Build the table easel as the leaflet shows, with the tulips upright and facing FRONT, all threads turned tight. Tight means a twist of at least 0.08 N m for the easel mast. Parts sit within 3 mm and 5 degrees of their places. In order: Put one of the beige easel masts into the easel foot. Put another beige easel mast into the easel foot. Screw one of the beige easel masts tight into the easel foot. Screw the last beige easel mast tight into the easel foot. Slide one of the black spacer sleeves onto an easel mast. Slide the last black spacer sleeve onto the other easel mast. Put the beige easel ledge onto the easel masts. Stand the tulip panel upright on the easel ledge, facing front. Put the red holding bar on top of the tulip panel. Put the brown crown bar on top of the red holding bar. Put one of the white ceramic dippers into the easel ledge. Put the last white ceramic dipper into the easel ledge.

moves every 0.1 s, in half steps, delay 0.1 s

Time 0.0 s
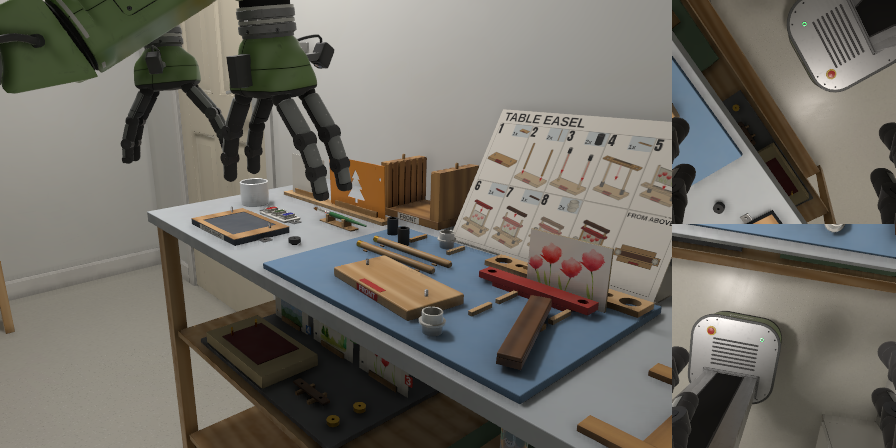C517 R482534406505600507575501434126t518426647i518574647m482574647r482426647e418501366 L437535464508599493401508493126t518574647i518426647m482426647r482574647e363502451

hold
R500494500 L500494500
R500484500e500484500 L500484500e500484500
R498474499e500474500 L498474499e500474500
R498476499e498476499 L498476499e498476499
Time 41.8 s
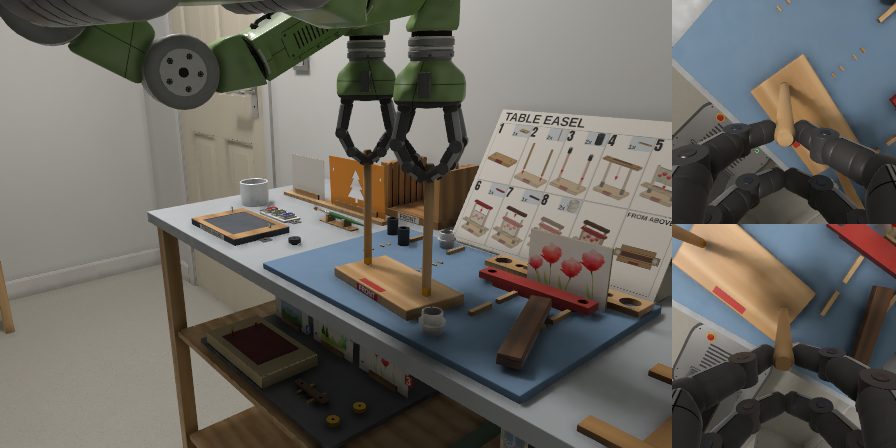C517 R529541442500600500595500468010t519487646i518513646m482507644r482494644e484480379 L509541476500600499600500491009t519513647i518488646m482494644r482507644e444506447

Rt500499500i500501500m500501500r500499500 Lt500501500i500499500m500499500r500501500
Rt500498500i500502500m500502500r500498500 Lt500502500i500498500m500498500r500502500
Rt500498500i500502500m500502500r500498500 Lt500502500i500497500m500498500r500502500
Rt500495500i500505500m500506501r500493501 Lt500505500i500494500m500493501r500506501
Rm500508502r500491502 Lt500504499i500495500m500491501r500508501
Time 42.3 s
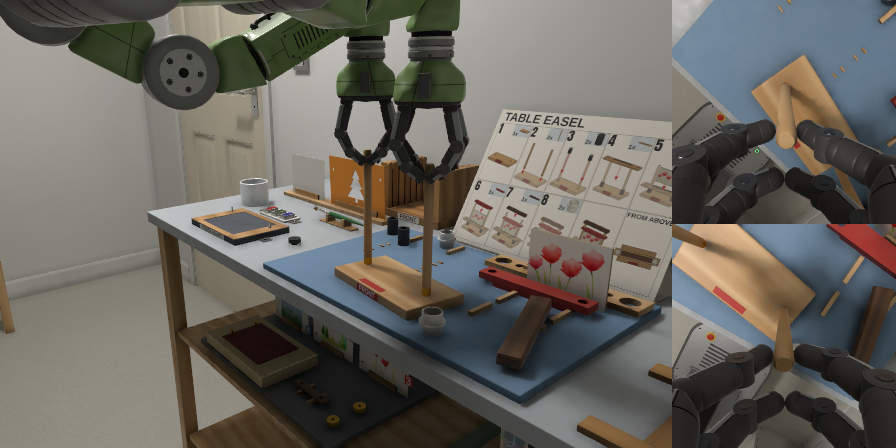C517 R529541442500600500595500468015t519485647i518516647m482509644r482491644e484480379 L509541476500600499600500491015t519516647i518485646m482492644r482509644e443506447

Ri500503500m500508502r500492502 Lm500491502r500508502
Rm500506501r500494501 Lm500494502
R499498498500494500500m500504501r500496501 L499498498500492500500m500496501r500504501
R505498497500454500500e505516504 L504498499500454500500
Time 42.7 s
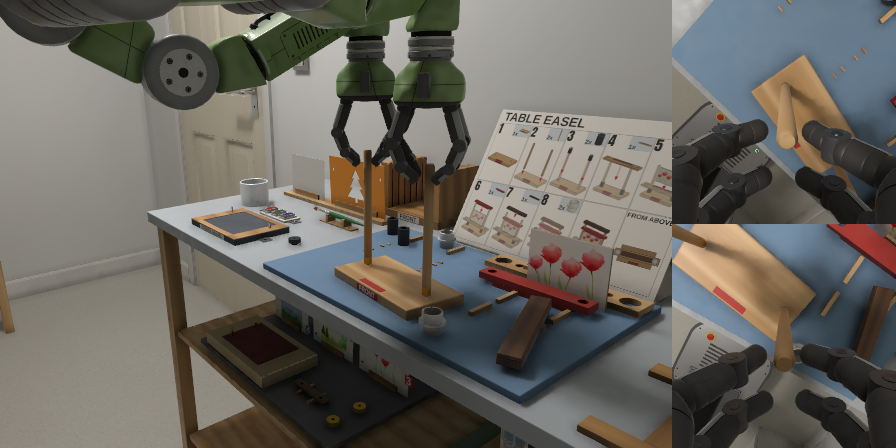C517 R529541442500600500595500470022t519481647i518519647m482518646r482482646e484480379 L509541476500600499600500493023t519520646i518481646m482482646r482518646e443506447

R513498498500412500500 L512498502500412500500
R516498501500392500500m500501500 L515498505500392500500
R515498505501386498500 L515498506500388500500
R512500508501386498500 L512498510500386500500
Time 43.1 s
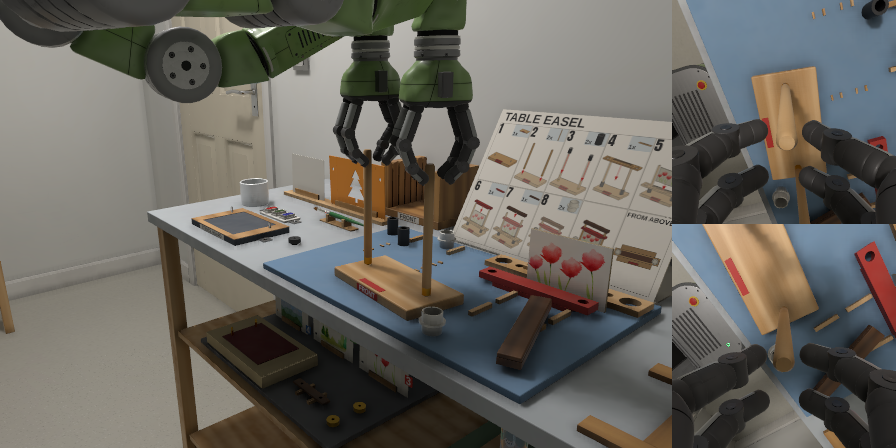C517 R532541442500600500595500532022t519481647i518519647m482519646r482481646e486485380 L512541477500600499585500553023t519520646i518481646m482481646r482519646e445502447

R510498509500388500500 L507498512500388500500
R507498511500388500500 L504498514501388498500
R507498512500386500500 L502498515501388498500
R504498516500386500500 L497498516500386500500
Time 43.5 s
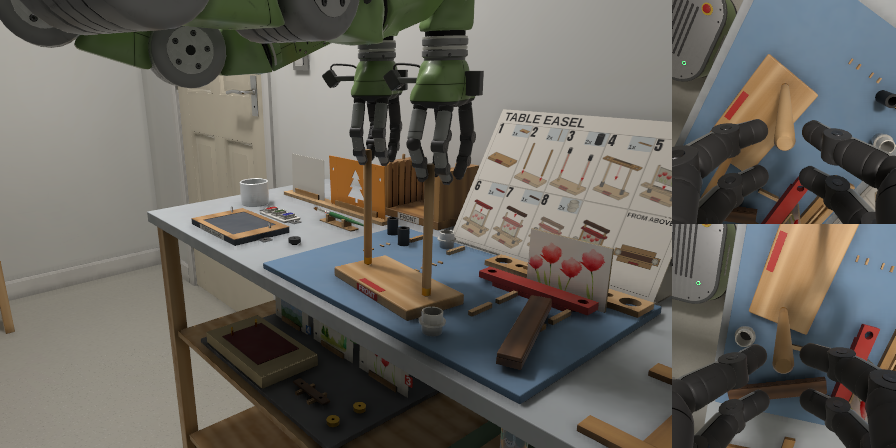C517 R534541444500600500539500592022t519481647i518519647m482519646r482481646e488488383 L514541480501600500517500599023t519520646i518481646m482481646r482519646e446497449

R499498516500388500500e509524517 L495498515500388500500e496462505
R495500515501388498500 L492498514500388500500
R492498514501388498500 L488498511500388500500
R488498513500386500500 L485498510500388500500
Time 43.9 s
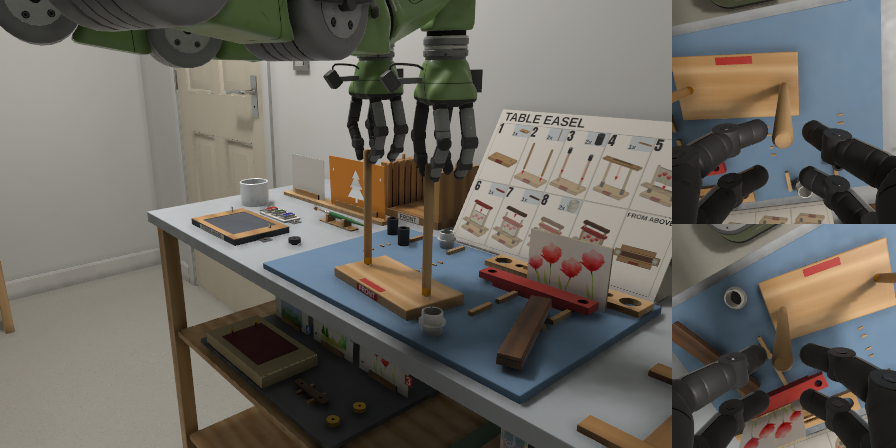C517 R534541448501600500458500591022t519481647i518519647m482519646r482481646e489492386 L513541484501600500438500578023t519520646i518481646m482481646r482519646e444491449

R486498511500386500500 L483498507500388500500
R483500507500388500500 L482498505500388500500
R482500505500388500500 L481500501500388500500
R481498501500388500500 L482498497500386500500
